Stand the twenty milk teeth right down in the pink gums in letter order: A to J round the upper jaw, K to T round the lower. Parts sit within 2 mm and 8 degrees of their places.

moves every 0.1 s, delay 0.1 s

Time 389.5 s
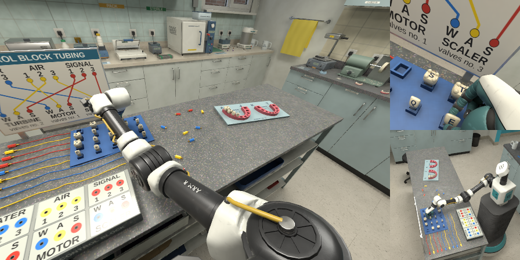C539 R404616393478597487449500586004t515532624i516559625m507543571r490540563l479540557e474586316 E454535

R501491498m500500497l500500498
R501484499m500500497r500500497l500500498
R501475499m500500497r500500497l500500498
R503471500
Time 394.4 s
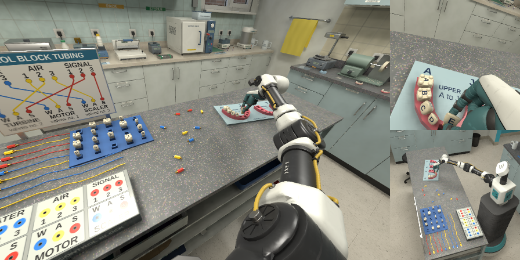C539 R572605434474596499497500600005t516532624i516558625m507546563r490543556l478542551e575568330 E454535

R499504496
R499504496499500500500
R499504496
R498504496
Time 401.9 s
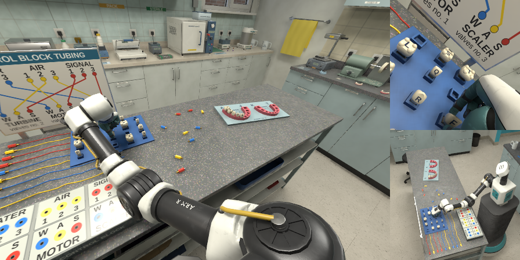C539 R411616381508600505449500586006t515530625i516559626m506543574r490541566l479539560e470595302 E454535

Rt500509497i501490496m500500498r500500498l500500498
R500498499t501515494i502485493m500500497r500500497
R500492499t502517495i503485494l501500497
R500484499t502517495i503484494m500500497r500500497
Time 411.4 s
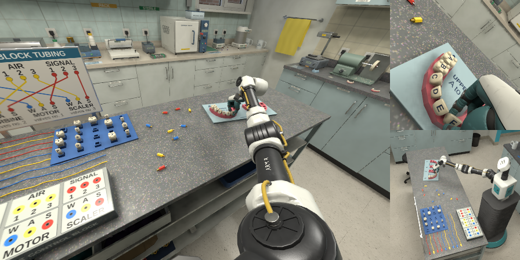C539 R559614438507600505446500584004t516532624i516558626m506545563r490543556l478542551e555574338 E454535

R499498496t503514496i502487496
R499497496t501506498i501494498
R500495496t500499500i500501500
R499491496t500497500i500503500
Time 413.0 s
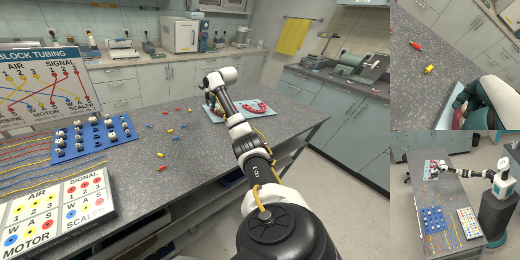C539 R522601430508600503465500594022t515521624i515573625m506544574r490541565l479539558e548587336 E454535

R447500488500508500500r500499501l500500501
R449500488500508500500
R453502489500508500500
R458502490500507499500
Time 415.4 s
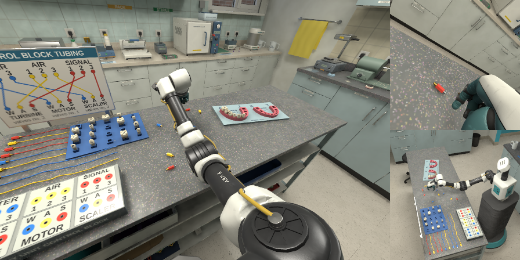C539 R484604423508600502485500599022t515521624i515573625m506544574r490540566l479539559e509594333 E454535

B515503568
B514504566
B513503560
B511502551
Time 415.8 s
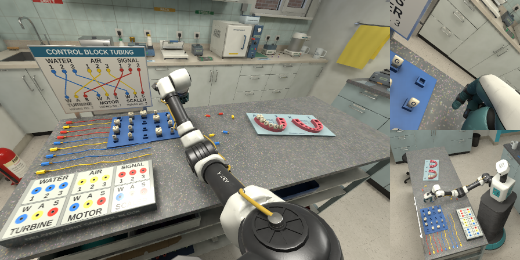C539 R484604422509600501485500599022t515521624i515573625m506544574r490540566l479539559e510594332 E454535

B508502536
B504501520
hold
hold
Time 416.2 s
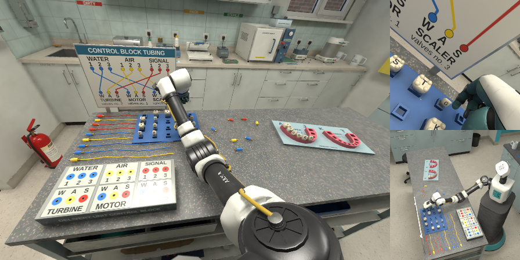C539 R485604422509600501485500599022t515521624i515573625m506544574r490540566l479539559e511594332 E454535

hold
hold
hold
R499496503
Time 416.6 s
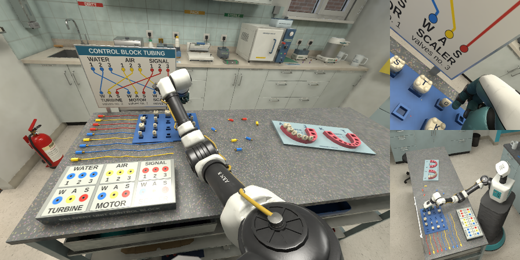C539 R484604422509600502485500599022t515521624i515573625m506544574r490540566l479539559e510594332 E454535

R500494507
R499494512
R497497515
R497501516
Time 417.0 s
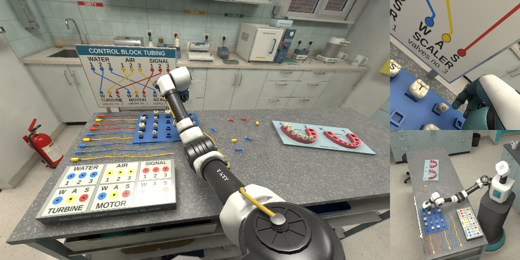C539 R484603426509600501485500599022t515521624i515573625m506544574r490540566l479539559e508590334 E454535

R498504514
R498505511
R499504508
R499503504
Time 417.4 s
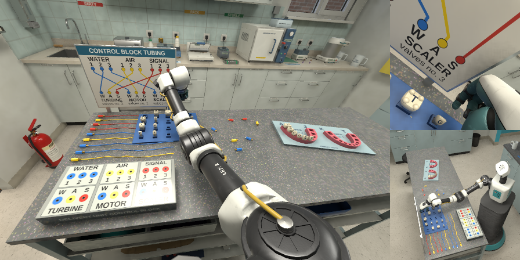C539 R483606433509600501485500599022t515521624i515573625m506544574r490540566l479539559e504582336 E454535

R500501501
hold
hold
R500498498
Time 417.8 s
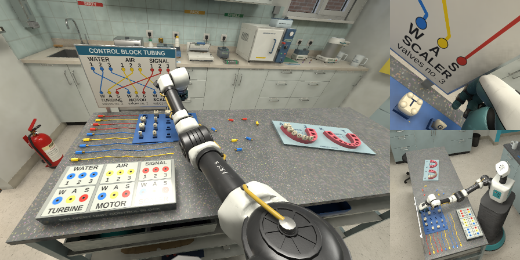C539 R483607435509600502485500599022t515521624i515573625m506544574r490540566l479539559e504581336 E454535

hold
Rt500505500i499497501
R500502498
R501506497t500505500i500496500
R501514497t500504500i500493500
R501518498t500504500i500493500
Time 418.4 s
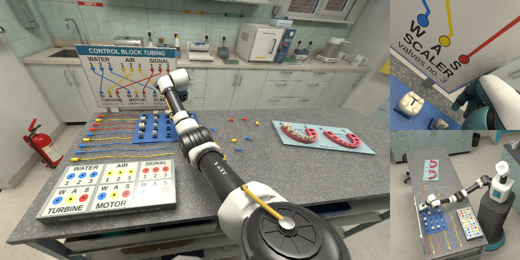C539 R483608434509600501485500599016t515526624i515570626m506544574r490540566l479539559e504582336 E454535

R500516498t500504500
R500509498t500504500i501493500
Rt500504500i501493500
R500499498t500504500i501493500
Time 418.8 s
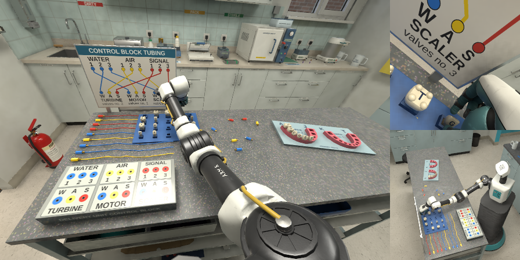C539 R483615434509600501485500599008t515530624i515563626m506544574r490540566l479539559e505586335 E454535

Rt500504500i501493500
Rt500504499i501495498
Rt501510497i502489496m500500498r500500498l500500498
Rt501516494i502485493m500500497r500500497l501500497
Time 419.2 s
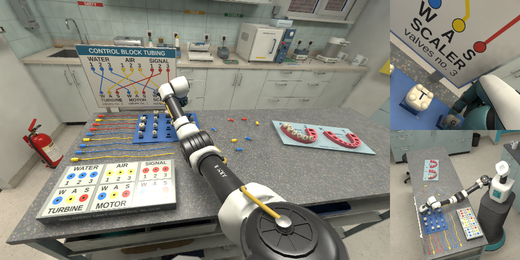C539 R483616435509600502485500599004t515532625i516558627m506544574r490540566l479539559e505586335 E454535

R501497498t501517494i502485494
R501491498t502517494i503483494m500500497r500500497l501501497
R501484498m500500497r500500497
R501475498m500500497l500500498
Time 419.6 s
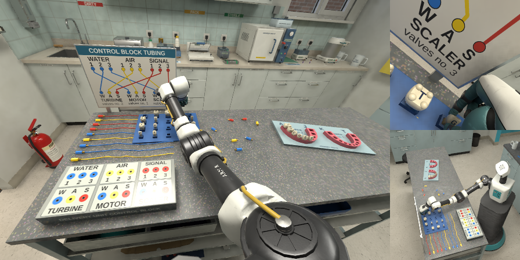C539 R483615434509600501485500599002t515533624i516557626m506544571r490540563l479539556e505585335 E454535

R503470498500499500500t502516495m500500497r500500497l500500498
R510471497500496500500
R518476496500493500500i502483493m500500497r500501497l500501498
R529482495500490500500
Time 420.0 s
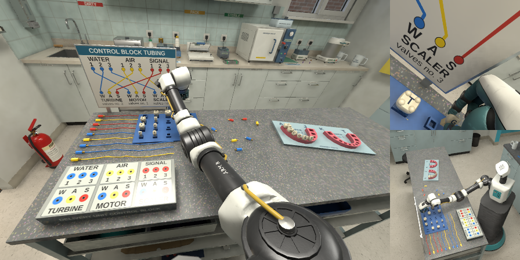C539 R486603434509600502481500598002t515533624i517557626m507544567r491540559l479540553e508582337 E454535

R538486495500486500500m500500497l500501498
R546491494499483500500t503516495m500500497r499501498
R550494494499481500500
R551497493500480500500
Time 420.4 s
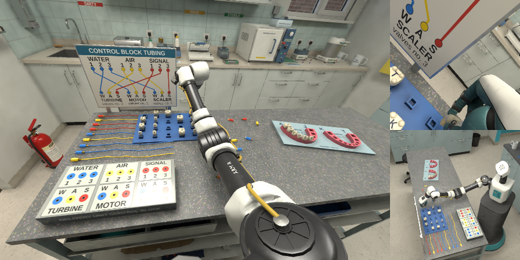C539 R500599433509600503463500593002t515533624i517557626m507544564r490541557l479541552e522585339 E454535

R551498493500480501500
R551500493500481501500m500501500r500502499l500501500
R550501493500481500500
R547502493500482500500
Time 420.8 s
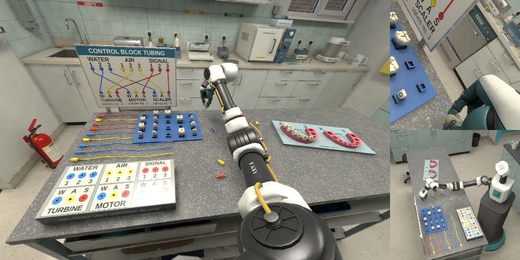C539 R522599431507600506438500578002t515533624i517557626m507544563r490542556l478541551e546582338 E454535

R543502494500484501500
R534502495500488501500
R526502495499491500500
R517501496499493500500
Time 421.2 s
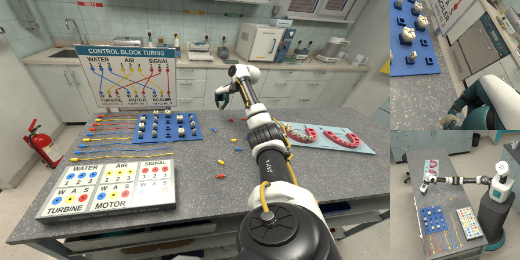C539 R540601429505600508421500561003t515533624i517557626m507545563r490543556l478542551e559575336 E454535

R509500496500496500500
hold
R501498497
hold
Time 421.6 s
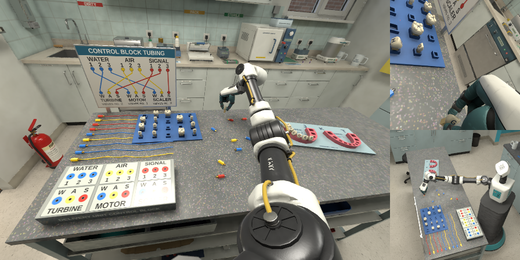C539 R545602429505600507417500556003t515533624i517557626m507545563r490543556l478542551e559573337 E454535

R500498497t504517495
hold
hold
hold
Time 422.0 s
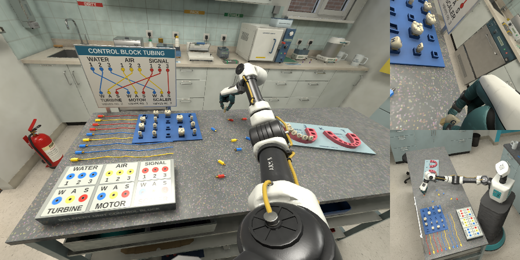C539 R545602429505600507417500556003t516533624i517557626m507545563r490543556l478542551e559573337 E454535

R499498496
hold
hold
hold
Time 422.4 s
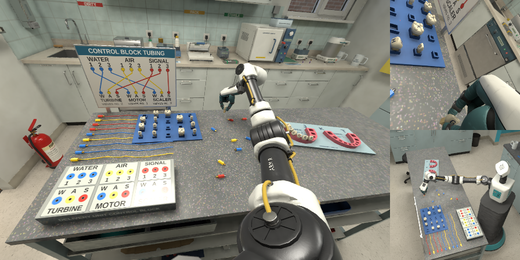C539 R545602429505600507417500556003t517533625i517557626m507545563r490543556l478542551e559573337 E454535

B498499497
B494494486
B488488471
R505498497 B482482457
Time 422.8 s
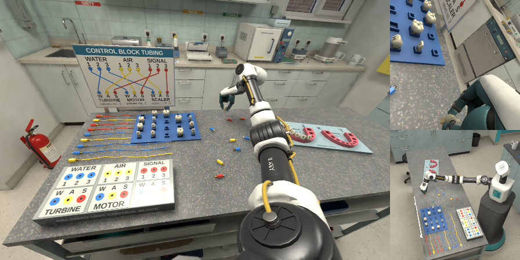C539 R545601429505600507417500556003t517533625i517557626m507545563r490543556l478542551e561573337 E454535

B476478446
B473475439
B471474436
B472475438
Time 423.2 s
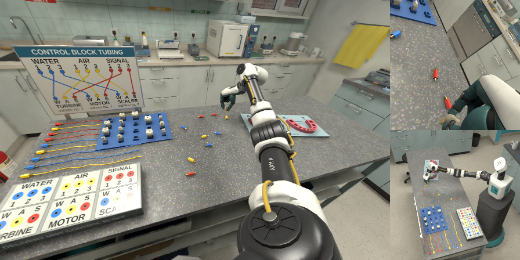C539 R546602428505600507417500556003t517533625i517557626m507545563r490543556l478542551e564573335 E454535

B475478443
B479481452
B485485464
B491492479
